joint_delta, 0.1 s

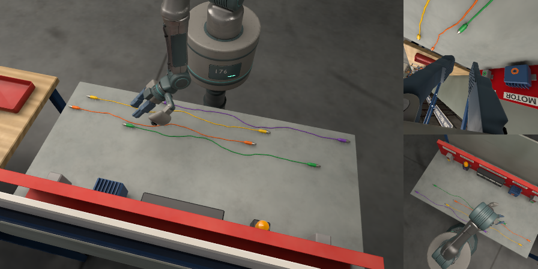R joints 34 46 132 45 -47 -2, 375 -390 1012, 15 -73 -67, 98 21 -1, 34. Torso joints 376. Base. Camera 1013 -211 1917, -50 7 -86, 10 100 2

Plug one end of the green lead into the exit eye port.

R485556468563451557500 B500500500
